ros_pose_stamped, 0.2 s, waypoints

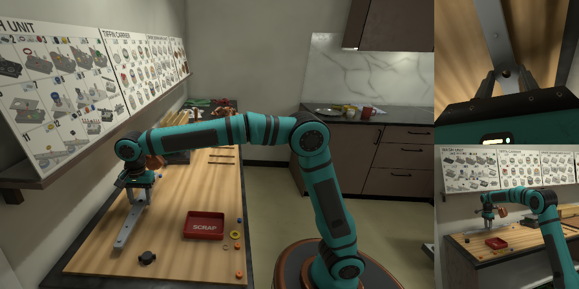R 857 5 51, 0 -1 -100, 100 0 0, 51. Camera 574 647 579, 1 -91 -42, -100 -2 2
pose: {position: {x: 0.8571, y: 0.0048, z: 0.0512}, orientation: {x: 0.708, y: 0.706, z: -0.003, w: 0.004}}
gripper: {position: 0.0515}

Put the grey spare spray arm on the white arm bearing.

pose: {position: {x: 0.8478, y: -0.0340, z: 0.0689}, orientation: {x: 0.702, y: 0.712, z: -0.010, w: 0.009}}
gripper: {position: 0.0415}
